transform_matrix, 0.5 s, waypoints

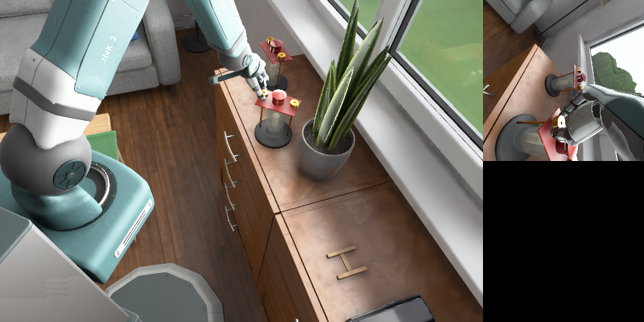R 619 -165 164, 7 -40 -92, 98 21 -2, 10, tips 15 28 124, 15 64 126, 6 44 66. Base. Camera -90 -353 810, 56 19 -80, 37 -93 3
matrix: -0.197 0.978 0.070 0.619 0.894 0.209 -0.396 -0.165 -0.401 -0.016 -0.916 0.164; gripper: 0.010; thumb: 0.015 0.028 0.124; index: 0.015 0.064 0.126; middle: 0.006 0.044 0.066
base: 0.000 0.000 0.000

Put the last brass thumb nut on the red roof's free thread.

matrix: -0.199 0.977 0.071 0.620 0.895 0.211 -0.393 -0.165 -0.399 -0.014 -0.917 0.163; gripper: 0.019; thumb: 0.015 0.023 0.125; index: 0.015 0.071 0.126; middle: 0.007 0.044 0.070
base: 0.000 -0.001 -0.001
